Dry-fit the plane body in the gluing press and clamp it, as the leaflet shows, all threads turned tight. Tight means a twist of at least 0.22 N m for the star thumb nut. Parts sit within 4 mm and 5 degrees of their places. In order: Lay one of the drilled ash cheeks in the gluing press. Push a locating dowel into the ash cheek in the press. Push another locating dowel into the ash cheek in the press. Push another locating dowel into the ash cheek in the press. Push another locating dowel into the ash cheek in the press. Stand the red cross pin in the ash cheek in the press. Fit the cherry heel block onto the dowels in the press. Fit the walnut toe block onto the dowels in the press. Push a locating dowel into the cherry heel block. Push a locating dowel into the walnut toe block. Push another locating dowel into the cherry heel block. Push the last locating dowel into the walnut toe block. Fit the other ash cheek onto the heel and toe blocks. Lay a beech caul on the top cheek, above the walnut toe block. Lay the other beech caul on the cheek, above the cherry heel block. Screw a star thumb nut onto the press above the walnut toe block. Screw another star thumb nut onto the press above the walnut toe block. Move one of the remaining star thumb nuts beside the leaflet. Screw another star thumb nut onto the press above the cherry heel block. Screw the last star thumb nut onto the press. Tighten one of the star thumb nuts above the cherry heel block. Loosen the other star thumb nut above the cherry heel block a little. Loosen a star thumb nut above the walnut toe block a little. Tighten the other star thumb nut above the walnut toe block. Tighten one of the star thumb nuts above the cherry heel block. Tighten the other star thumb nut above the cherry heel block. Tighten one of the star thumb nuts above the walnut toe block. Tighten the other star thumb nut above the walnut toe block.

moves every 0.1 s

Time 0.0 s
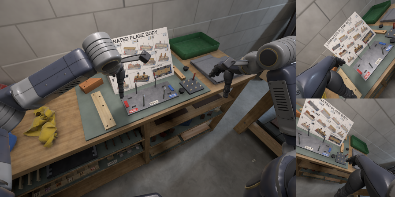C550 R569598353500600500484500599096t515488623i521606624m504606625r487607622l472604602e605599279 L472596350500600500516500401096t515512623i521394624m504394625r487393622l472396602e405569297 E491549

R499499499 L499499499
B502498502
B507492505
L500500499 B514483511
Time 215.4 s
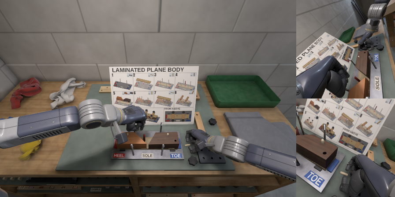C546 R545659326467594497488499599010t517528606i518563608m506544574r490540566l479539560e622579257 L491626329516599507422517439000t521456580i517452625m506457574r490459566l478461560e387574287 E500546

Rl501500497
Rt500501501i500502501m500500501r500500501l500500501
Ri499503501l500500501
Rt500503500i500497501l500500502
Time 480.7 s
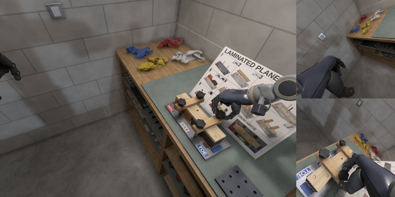C546 R571612337500600500435500576031t515521624i524566625m506568625r490540566l479540559e625558250 L403562322500600500500500400044t515494624i515413625m506456574r490460566l479461559e371555239 E500546

R502500499500528500500t505544481i497477490m499477489r500500497e498470495
R502499500500528500500i497478491r500500497l501500498
R503499500500528500500t508542481i496476491m498473488r500500497l501501498
R503499500500529500500r500500497l500501498
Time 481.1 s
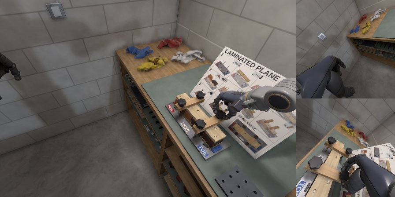C546 R571612337500600500476500597024t509525623i527560624m511568625r490540561l479540555e624546249 L403563322500600500500500400044t515494624i515413625m506456574r490460566l479461559e371555239 E500546

R504499500500529500500t513542480m495472487r500500497l500500498e498496511
R503499499500529499500t515543480i492481492r500500497l500500498e501507514
R504499499500529499500t519542480i492483492m492471486l500501498
R506499499500528499500
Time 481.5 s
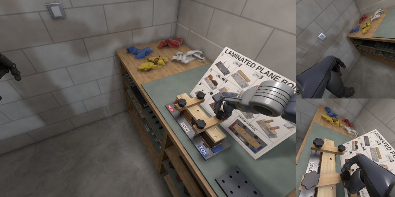C546 R570612337499600500516500599021t503527622i524557624m510569626r491540558l479541552e624546255 L403563322500600500500500400044t515494624i515413625m506456574r490460566l479461559e372555239 E500546

R502500499500498500500t524541480m494469484r499501499l500501498e500500500
Rt526542479
Rt527543478i498486493r500501499
hold
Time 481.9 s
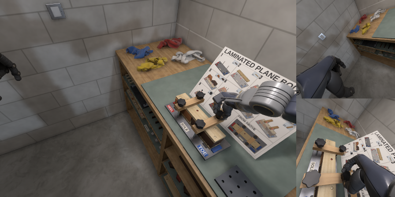C546 R569612337498600501507499600021t505527622i524557624m507569626r490541557l478542551e623546255 L403563322500600500500500400044t515494624i515413625m506456574r490460566l479461559e371555239 E500546

Rt525543478i497484492r500501499
R500500499500500500500
hold
Rr500502499
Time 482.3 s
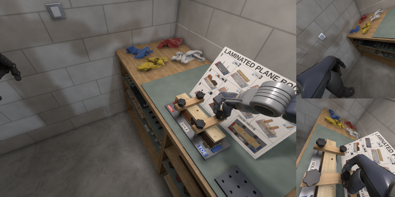C546 R569612337499600501505499600022t506526623i523557624m507569626r490542556l478542551e623546255 L403563322500600500500500400044t515494624i515413625m506456574r490460566l479461559e371555239 E500546

hold
R500499499500500500500
hold
hold
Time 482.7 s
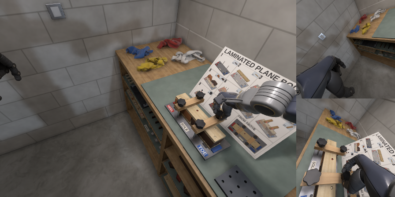C546 R569612337499600501504499600022t507526623i522557624m506568626r490543556l478542551e623546255 L403563322500600500500500400044t515494624i515413625m506456574r490460566l479461559e371555239 E500546

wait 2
Rt514526492i499491497m499482493
Rt501503500i500499500m500498500
Rt500499500i500501500m500501500
R500500499t501498500i499503500m500502500
Rt502497500i500504500m500503500
